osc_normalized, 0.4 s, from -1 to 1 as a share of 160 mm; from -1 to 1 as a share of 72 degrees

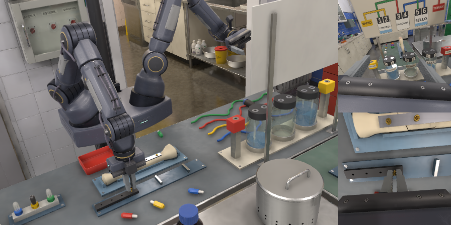R 521 -163 38, 0 0 -100, 0 100 0, 8. L 318 544 299, 100 -4 -8, -6 -96 -27, 110. Base. Camera 1340 -429 741, -78 41 -47, 51 86 -9

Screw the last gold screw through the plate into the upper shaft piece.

[-0.014, 0.014, 0.191, 0.001, -0.001, 0.207, 1.00, 0.000, 0.000, 0.000, 0.000, 0.000, 0.000, -1.00, 0.000, 0.000, 0.000]
